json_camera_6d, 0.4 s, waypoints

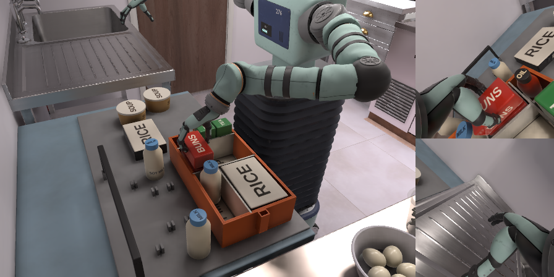R -296 -491 1357, 0 81 58, -94 19 -28, 81, tips 13 -22 96, 18 101 97, 3 101 98. L -32 13 851, -1 79 62, 91 -25 34, 50, tips 12 -7 104, 18 -70 105, 3 -70 105. Base. Camera 649, 0 -81 -59
{"right": {"position": [-0.296, -0.491, 1.357], "rotation": [0.338, 0.549, -0.765, -0.941, 0.194, -0.277], "gripper": 0.081, "thumb": [0.013, -0.022, 0.096], "index": [0.018, 0.101, 0.097], "middle": [0.003, 0.101, 0.098]}, "left": {"position": [-0.032, 0.013, 0.851], "rotation": [-0.424, -0.565, 0.708, 0.906, -0.252, 0.341], "gripper": 0.050, "thumb": [0.012, -0.007, 0.104], "index": [0.018, -0.070, 0.105], "middle": [0.003, -0.070, 0.105]}, "base": [0.000, 0.000, 0.000]}

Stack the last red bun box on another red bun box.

{"right": {"position": [-0.296, -0.492, 1.358], "rotation": [0.338, 0.548, -0.765, -0.941, 0.194, -0.277], "gripper": 0.081, "thumb": [0.012, -0.022, 0.096], "index": [0.018, 0.101, 0.096], "middle": [0.003, 0.102, 0.098]}, "left": {"position": [-0.032, 0.021, 0.856], "rotation": [-0.424, -0.568, 0.705, 0.905, -0.251, 0.342], "gripper": 0.036, "thumb": [0.013, -0.027, 0.102], "index": [0.017, -0.057, 0.104], "middle": [0.003, -0.063, 0.104]}, "base": [0.000, 0.000, 0.000]}
